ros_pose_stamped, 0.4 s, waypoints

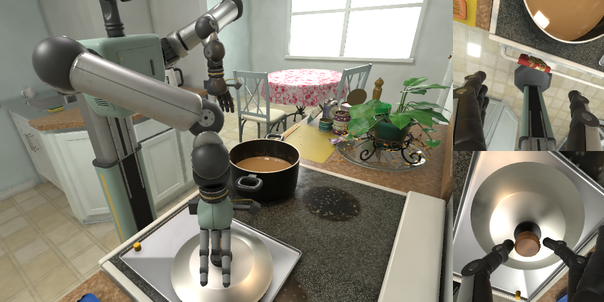R 622 -382 76, 0 0 -100, 36 -93 0, 46, tips 0 -33 145, 23 102 129, 0 31 146, -23 98 133. L 400 94 220, 0 0 -100, 0 -100 0, 126, tips 0 76 145, 23 -74 147, 0 -74 147, -23 -74 147. Base. Camera 850 -762 550, -40 80 -45, 91 42 -6
right_pose: {position: {x: 0.6223, y: -0.3819, z: 0.0760}, orientation: {x: 0.983, y: 0.185, z: 0.001, w: 0.001}}
right_gripper: {position: 0.0456}
right_thumb: {thumb_x: 0.0000, thumb_y: -0.0328, thumb_z: 0.1452}
right_index: {index_x: 0.0230, index_y: 0.1022, index_z: 0.1293}
right_middle: {middle_x: 0.0000, middle_y: 0.0306, middle_z: 0.1463}
right_ring: {ring_x: -0.0230, ring_y: 0.0985, ring_z: 0.1328}
left_pose: {position: {x: 0.4000, y: 0.0936, z: 0.2196}, orientation: {x: -1.000, y: 0.000, z: 0.001, w: 0.001}}
left_gripper: {position: 0.1261}
left_thumb: {thumb_x: 0.0000, thumb_y: 0.0757, thumb_z: 0.1449}
left_index: {index_x: 0.0230, index_y: -0.0741, index_z: 0.1465}
left_middle: {middle_x: 0.0000, middle_y: -0.0741, middle_z: 0.1465}
left_ring: {ring_x: -0.0230, ring_y: -0.0741, ring_z: 0.1465}
base: {forward: 0.0000, left: 0.0000, turn_left: 0.000}

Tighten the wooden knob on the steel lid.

right_pose: {position: {x: 0.6233, y: -0.3814, z: 0.0795}, orientation: {x: 0.986, y: 0.168, z: 0.003, w: 0.000}}
right_gripper: {position: 0.0361}
right_thumb: {thumb_x: 0.0000, thumb_y: -0.0266, thumb_z: 0.1452}
right_index: {index_x: 0.0230, index_y: 0.1021, index_z: 0.1296}
right_middle: {middle_x: 0.0000, middle_y: 0.0266, middle_z: 0.1463}
right_ring: {ring_x: -0.0230, ring_y: 0.1027, ring_z: 0.1286}
left_pose: {position: {x: 0.4000, y: 0.0938, z: 0.2196}, orientation: {x: -1.000, y: 0.000, z: 0.001, w: 0.000}}
base: {forward: 0.0000, left: 0.0001, turn_left: 0.000}
